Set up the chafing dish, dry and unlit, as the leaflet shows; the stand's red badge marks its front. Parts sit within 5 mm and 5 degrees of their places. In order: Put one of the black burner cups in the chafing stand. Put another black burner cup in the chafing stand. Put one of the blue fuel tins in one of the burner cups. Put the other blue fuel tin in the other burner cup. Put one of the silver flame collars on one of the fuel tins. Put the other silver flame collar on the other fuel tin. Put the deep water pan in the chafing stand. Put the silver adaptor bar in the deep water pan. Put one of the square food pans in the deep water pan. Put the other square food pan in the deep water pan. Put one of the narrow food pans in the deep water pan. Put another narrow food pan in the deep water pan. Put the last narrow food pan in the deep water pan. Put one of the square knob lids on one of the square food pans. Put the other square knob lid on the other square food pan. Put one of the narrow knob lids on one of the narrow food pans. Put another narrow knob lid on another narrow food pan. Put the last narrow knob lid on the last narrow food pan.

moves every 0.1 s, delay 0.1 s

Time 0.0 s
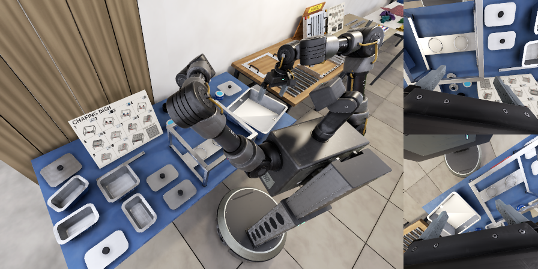C551 R589639420500600500407500464110e654573428 L494664408499600500407499465110e498585344

hold
R500497500 L500497500
R500491500e500491500 L500491500e500491500
R501483500e500483501 L501483500e499482500
R501476500e500477500 L501476500e500477500
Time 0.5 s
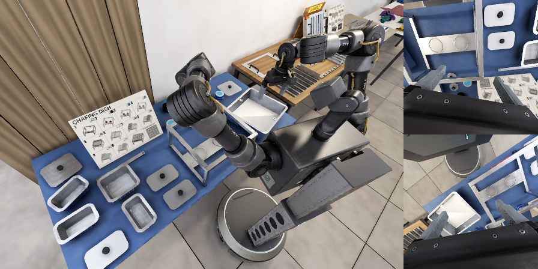C551 R589636421500600500407500465110e655572427 L494661408499600500407499465110e499584344

R501472500e501475495 L501472500e503475500
R500473500e500476495 L500472500e503475500
R500478499e500478499 L500477499e500478500
R500480500e500479501 L500480500e499479500
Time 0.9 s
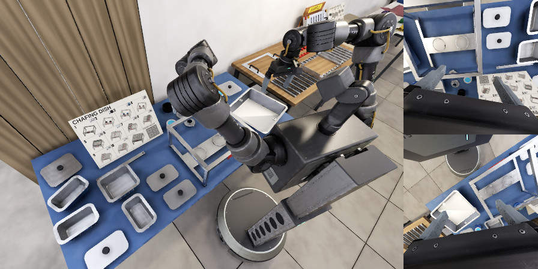C551 R589625420500600500407500464110e655562426 L494650408499600500406499465110e499574344

R500479500e500479501 L500480500e499479500
R500481500e500480503 L500481500e499479500
R500487500e499483506 L500486500e497483501
Re499491505
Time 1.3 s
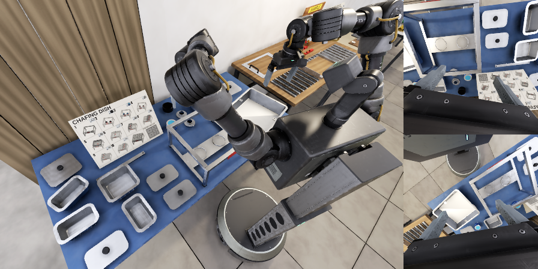C551 R589617420500600500407500465110e655553426 L494642408499600500407499465110e499565344

hold
R500500500
hold
hold
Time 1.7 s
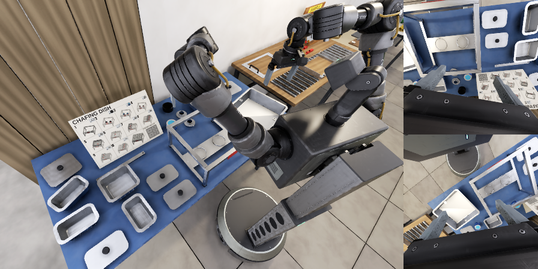C551 R589617421500600500407500464110e654551428 L494642408499600499407499465110e498563344

R501499500 B501500501
B504500508
B509500521
B514500535
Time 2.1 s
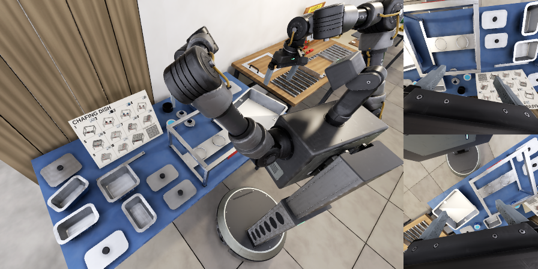C551 R588616421500600500407500463110e654551428 L493641407499600500407499463110e498563344

L498501500 B519501546
R497500500 B524501557
L499500499 B528502565
B531502572
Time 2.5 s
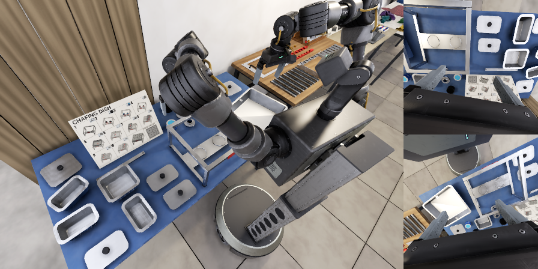C551 R575616422500600500413500450110e641551438 L483641395499600499413499450110e497563334

L499500499 B533502576
B534502578
B534502579
R500500499 B533502576
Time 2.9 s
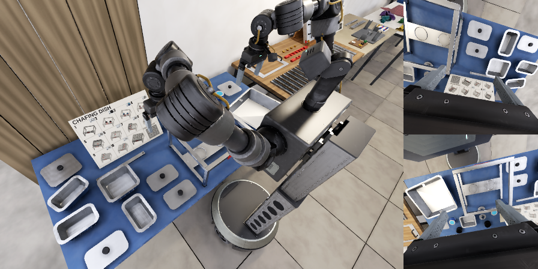C551 R554616421500600500426500432110e615551450 L470641373500600499426499432110e498563318

B531502571
B527502562
L502499500 B523501554
B518501541
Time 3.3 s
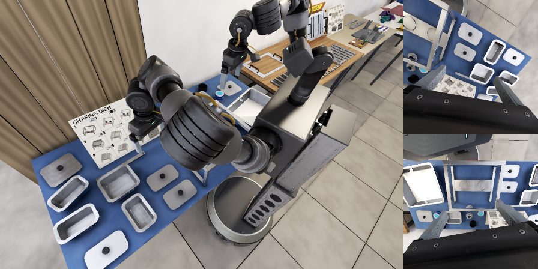C551 R536616416500600500442500419110e589551457 L463641352500600499442499419110e502563303

L502499501 B513501530
B508501517
R502500501 L501499502
hold
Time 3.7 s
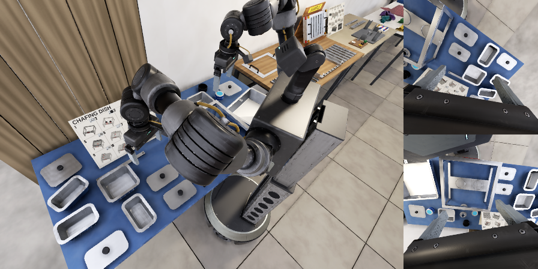C551 R529616413500600500448500415110e577551458 L462641344500600499448499415110e505563297

hold
R501499501
hold
hold
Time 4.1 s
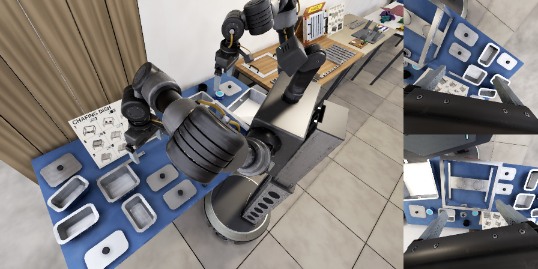C551 R530616413500600500448500415110e577551459 L462641345500600499448499415110e504563297

hold
hold
hold
R496508507499506499492e496503506 B500500500
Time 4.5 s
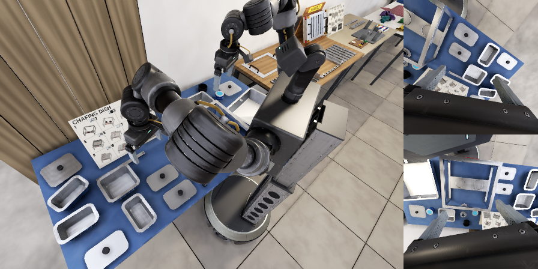C551 R530616413500600500448500415110e577551459 L462641345500600499448499415110e504563297

R489518514498514498500e492507513
R481530523497522496500e486512522
R476539530496529496500e477521532
R473545534494533496500e471531541
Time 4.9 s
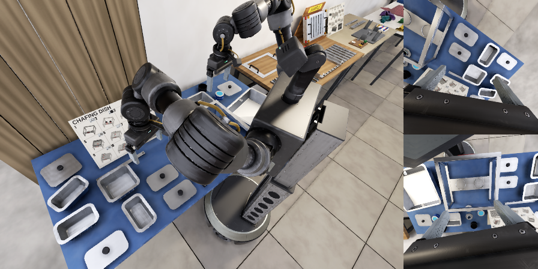C551 R524625420504600497429500429102e574554464 L462641345500600499448499415110e504563297

R472547536494534496500e471538545
R471546536493535497500
R470546535493535498500
R470546535493535499500
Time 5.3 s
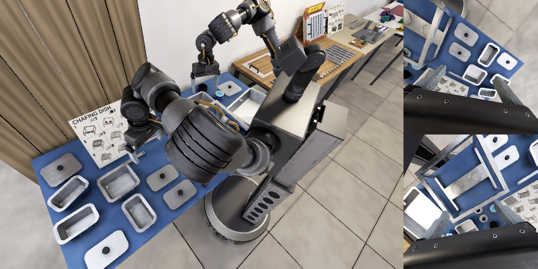C551 R512645434505599485404500472102e562568481 L462641345500600499448499415110e504563297

R469547535493535500500
R468547536493536502500
R468546536493536503500
R468546537493536503500
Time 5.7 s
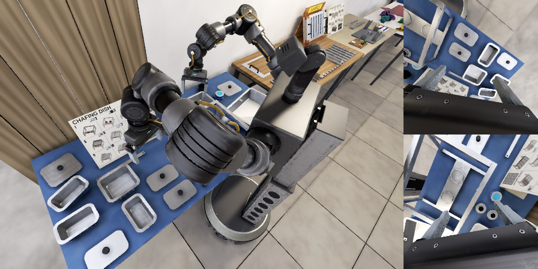C551 R499664449495597475403500523102e557587498 L462641345500600499448499415110e504563297

R468546537494535504500
R466546538494535505500
R466545537495535506500
R466545538496535506500
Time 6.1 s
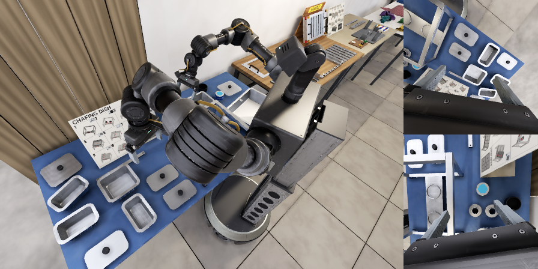C551 R486684464477594473426501567102e556606510 L462641345500600499448499415110e504563297

R467545539496536507500
R466545540497536508500
R466545541498536508500
R467544542499535508500
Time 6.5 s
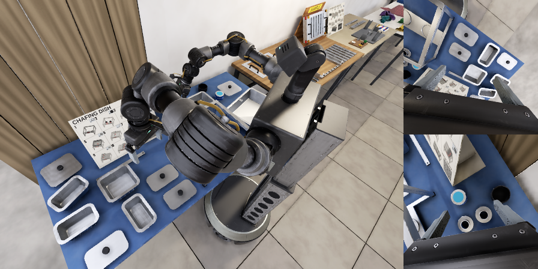C551 R472704480458590485468501595102e556624515 L462641345500600499448499415110e504563297

R468545542500535509500
R469542539501534509500
R473537535502530507500
R479527527502523506500
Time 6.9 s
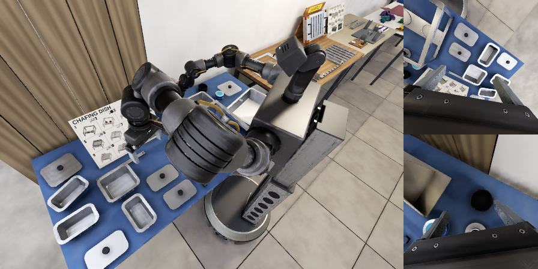C551 R460722497447585508517501599102e552641512 L462641345500600499448499415110e504563297

R486518519502516504500
R492507510502508503500
hold
hold
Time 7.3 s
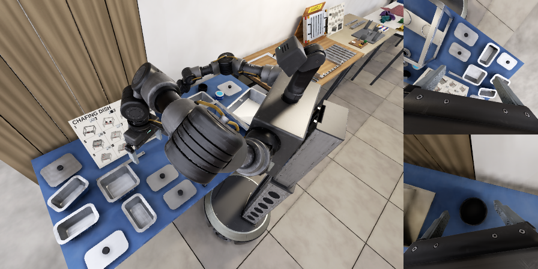C551 R455729504446582520536500593102e548649505 L462641345500600499448499415110e504563297

R500499499500500500500
hold
hold
hold
R499507501
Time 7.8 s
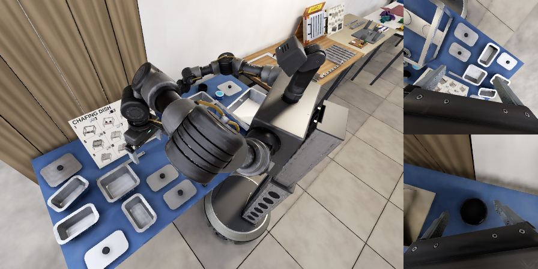C551 R455729504446582520536500593102e548649505 L462641345500600499448499415110e504563297

R498516502
R498524501
R498526501500500500460
R499522501500500500460
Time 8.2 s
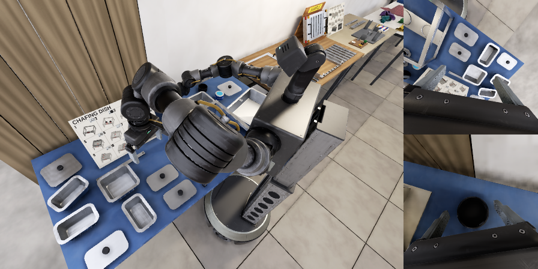C551 R454736504447582520535500594102e547653503 L462641345500600499448499415110e504563297

R500515500500500501460
R501507500500500501472
R501503500
hold
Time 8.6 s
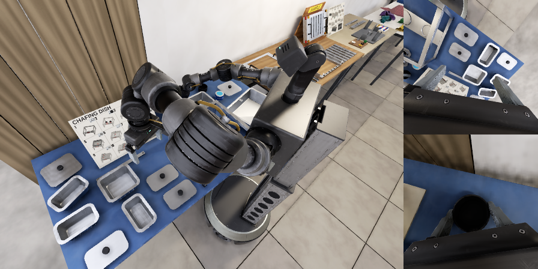C551 R454741504446582520535500594075e547657501 L462641345500600499448499415110e504563297

hold
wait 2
R500495500
R500485500
R500473501500500500500
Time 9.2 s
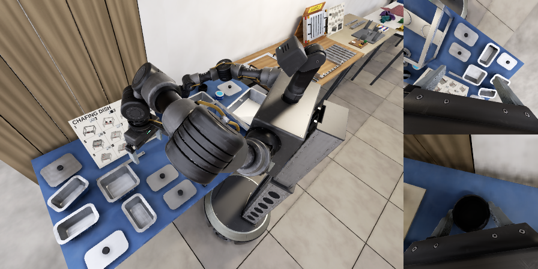C551 R454740504446582520535500594075e547657501 L462641345500600499448499415110e504563297

R501468500
R500472500
R500480500
R500490500
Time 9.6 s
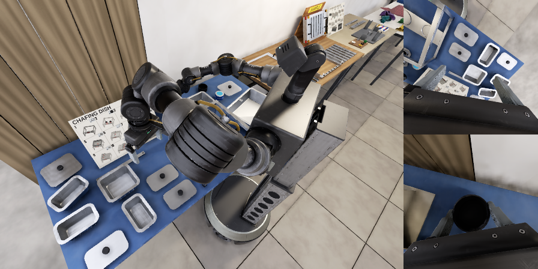C551 R454729504446582520535500594075e548650504 L462641345500600499448499415110e504563297

hold
hold
hold
R505492491500497500500
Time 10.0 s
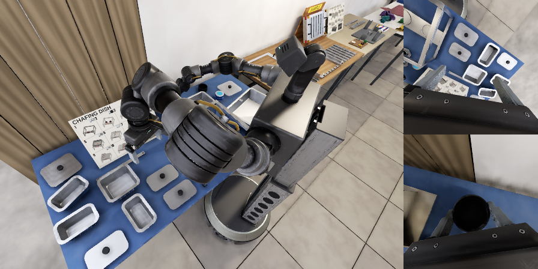C551 R454727505446582520535500594075e548648505 L462641345500600499448499415110e504563297

R510483481500494500500
R517472470500491500500
R523465461500488500500
R526459455500486500500e510469513
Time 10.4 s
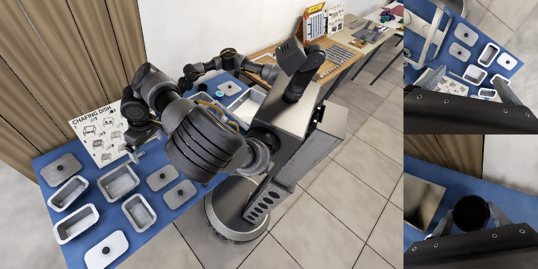C551 R459719495444582515526500596075e551644509 L462641345500600499448499415110e504563297

R527457452500485499500e507470510
R528457451500485499500e505471506
R528458451500486499500e504470502
R528458450500485500500e500469498
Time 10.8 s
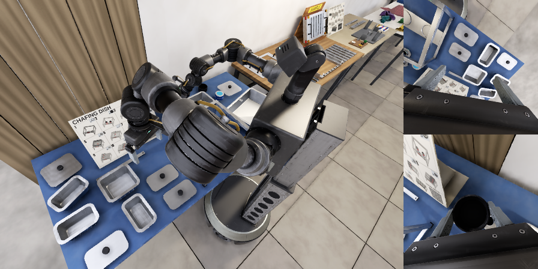C551 R470702476442582504506500600075e554633514 L462641345500600499448499415110e504563297

R528460449500485499500e500469496
R530468447499484499500
R533477443499483499500
R535487440500481500500
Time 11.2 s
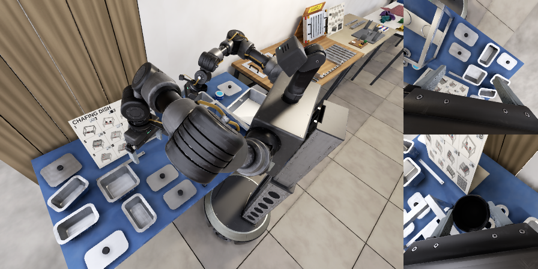C551 R482687455443582491484500599075e554621512 L462641345500600499448499415110e504563297

R536496438500481500500
R535506440500482499500
R533516444500483499500e480508477
R528534453500485500500e481523480
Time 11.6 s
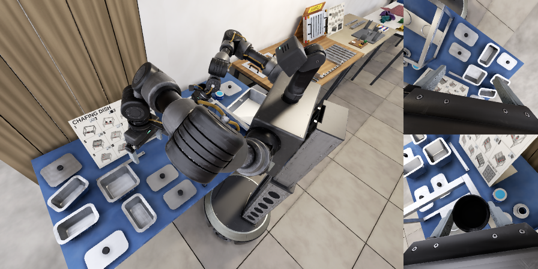C551 R497687430447582477460499591075e549618506 L462641345500600499448499415110e504563297

R523549462499488500500e483543484
R520558468499490500500e487554486
R518559472499491500500e493559488
R517557474500492500500e497559488
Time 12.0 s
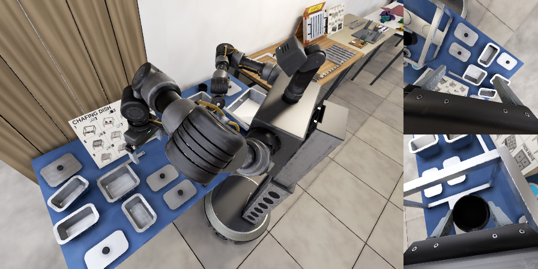C551 R506707415452582468445500583075e542633498 L462641345500600499448499415110e504563297

R515551476500493500500
R512538481500494500500
R508526488500496500500
R504513495
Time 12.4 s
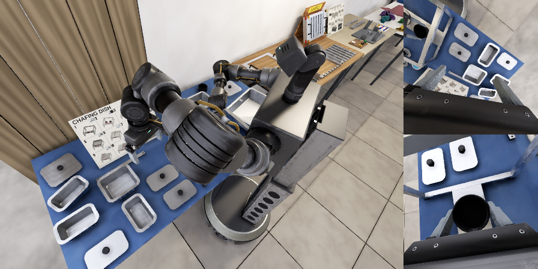C551 R512726406455582464437500578075e541655493 L462641345500600499448499415110e504563297

hold
hold
hold
hold
R500507500
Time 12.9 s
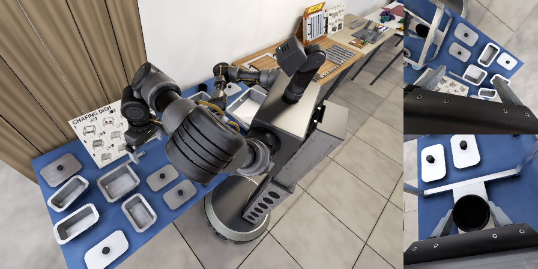C551 R512728405456582464436500577075e542658493 L462641345500600499448499415110e504563297

R500514499
R500516499
R500512500
R500510500
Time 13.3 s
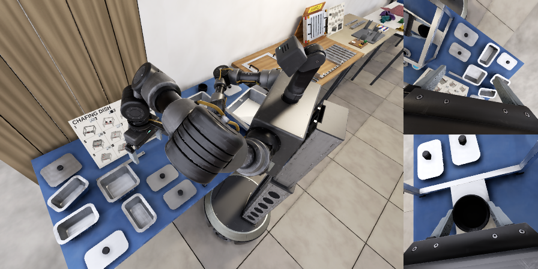C551 R512733405456582464436500577075e544662493 L462641345500600499448499415110e504563297

R500507500
R500504500
hold
hold
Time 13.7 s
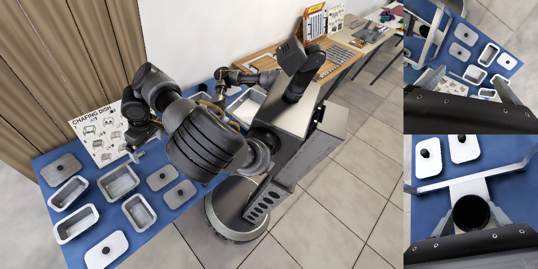C551 R512735405455582464437500577075e545665493 L462641345500600499448499415110e504563297

hold
R500502500500500500518
R500500500
hold
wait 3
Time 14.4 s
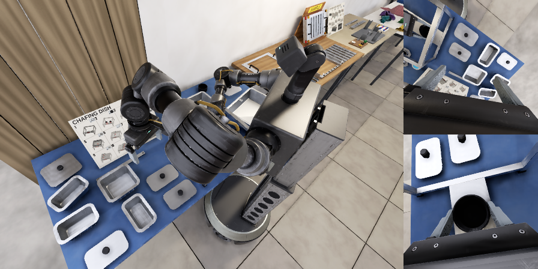C551 R512735405456582463437500577080e545665493 L462641345500600499448499415110e504563297

hold
hold
R501488500
R501473501500501500509
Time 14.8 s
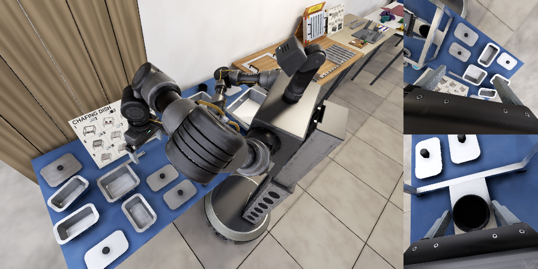C551 R512735405456582463437500577093e545665493 L462641345500600499448499415110e504563297

R500456507501503499500
R500446514501506498500e484437499
R500443526502512497500
R500443537503517497500
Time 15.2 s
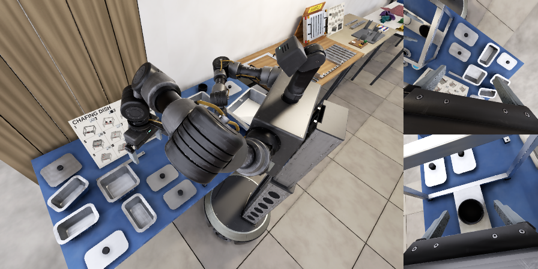C551 R512716409455583467441500581102e540649493 L462641345500600499448499415110e504563297

R500445543503519496500
R501448548502521495500
R502460556502525494500e523431513
R502473565502529493500e528440515
